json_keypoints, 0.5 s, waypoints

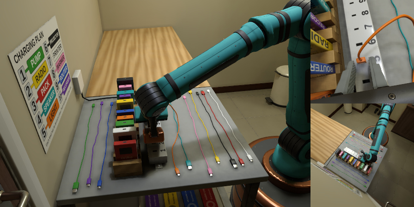R 739 29 854, 0 -60 -80, -100 -1 1, 26. Base. Camera 774 773 1399, -6 -85 -53, -99 10 -4
{"arm": {"points": [739.6, 101.1, 949.8, 762.4, 29.5, 853.4, 716.5, 29.3, 853.7]}, "base": [0.0, 0.0, 0.000]}

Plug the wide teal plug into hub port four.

{"arm": {"points": [729.1, 122.4, 1064.8, 752.6, 65.6, 959.2, 706.7, 65.3, 959.1]}, "base": [0.1, 0.1, 0.000]}
